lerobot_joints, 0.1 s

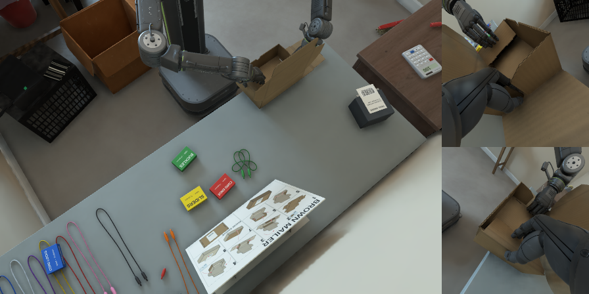R joints 89 37 -96 85 112 -60 -48, 534 -96 853, 0 -10 -99, 2 99 -10, 34, tips 13 22 105, 17 65 108, 3 72 106, -11 78 102, -23 78 90. L joints 86 38 -105 77 125 -49 -66, 561 123 795, 5 0 -100, -5 100 0, 0, tips 14 -35 103, 17 -45 104, 3 -47 103, -11 -48 101, -24 -46 92. Torso joints 624. Base. Camera 982 -597 1939, -26 21 -94, 60 80 1
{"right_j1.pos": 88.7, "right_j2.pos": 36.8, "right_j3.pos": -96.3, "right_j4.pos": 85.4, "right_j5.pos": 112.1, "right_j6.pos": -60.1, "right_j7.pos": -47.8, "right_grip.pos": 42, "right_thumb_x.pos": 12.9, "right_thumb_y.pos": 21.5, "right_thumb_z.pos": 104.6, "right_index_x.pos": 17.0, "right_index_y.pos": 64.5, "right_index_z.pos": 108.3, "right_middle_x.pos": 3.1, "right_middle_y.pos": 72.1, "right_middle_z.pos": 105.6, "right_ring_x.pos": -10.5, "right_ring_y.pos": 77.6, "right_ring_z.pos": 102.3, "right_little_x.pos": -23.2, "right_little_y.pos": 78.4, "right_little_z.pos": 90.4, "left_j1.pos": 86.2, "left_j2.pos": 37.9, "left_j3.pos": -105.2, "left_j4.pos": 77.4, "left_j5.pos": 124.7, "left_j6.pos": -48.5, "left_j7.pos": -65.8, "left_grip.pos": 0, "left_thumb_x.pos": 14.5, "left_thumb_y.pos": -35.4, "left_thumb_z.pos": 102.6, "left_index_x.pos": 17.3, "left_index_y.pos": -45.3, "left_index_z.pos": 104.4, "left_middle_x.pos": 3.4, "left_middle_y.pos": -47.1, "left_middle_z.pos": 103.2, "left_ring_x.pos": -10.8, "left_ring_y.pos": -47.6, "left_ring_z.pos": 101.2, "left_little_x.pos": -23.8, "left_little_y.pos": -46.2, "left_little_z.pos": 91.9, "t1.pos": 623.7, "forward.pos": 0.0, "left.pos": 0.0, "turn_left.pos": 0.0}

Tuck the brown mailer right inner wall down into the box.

{"right_j1.pos": 85.1, "right_j2.pos": 38.3, "right_j3.pos": -95.2, "right_j4.pos": 85.2, "right_j5.pos": 114.9, "right_j6.pos": -55.0, "right_j7.pos": -53.7, "right_grip.pos": 51, "right_thumb_x.pos": 12.9, "right_thumb_y.pos": 16.8, "right_thumb_z.pos": 104.6, "right_index_x.pos": 18.1, "right_index_y.pos": 72.4, "right_index_z.pos": 105.8, "right_middle_x.pos": 3.2, "right_middle_y.pos": 65.7, "right_middle_z.pos": 105.6, "right_ring_x.pos": -10.5, "right_ring_y.pos": 68.2, "right_ring_z.pos": 102.3, "right_little_x.pos": -23.1, "right_little_y.pos": 68.8, "right_little_z.pos": 91.8, "left_j1.pos": 85.6, "left_j2.pos": 37.6, "left_j3.pos": -105.4, "left_j4.pos": 76.8, "left_j5.pos": 124.7, "left_j6.pos": -48.4, "left_j7.pos": -66.2, "left_grip.pos": 0, "left_thumb_x.pos": 15.5, "left_thumb_y.pos": -51.0, "left_thumb_z.pos": 96.4, "left_index_x.pos": 17.3, "left_index_y.pos": -37.6, "left_index_z.pos": 101.3, "left_middle_x.pos": 3.5, "left_middle_y.pos": -46.2, "left_middle_z.pos": 102.6, "left_ring_x.pos": -10.8, "left_ring_y.pos": -47.4, "left_ring_z.pos": 101.1, "left_little_x.pos": -23.7, "left_little_y.pos": -45.3, "left_little_z.pos": 91.7, "t1.pos": 622.5, "forward.pos": 0.0, "left.pos": 0.1, "turn_left.pos": 0.0}
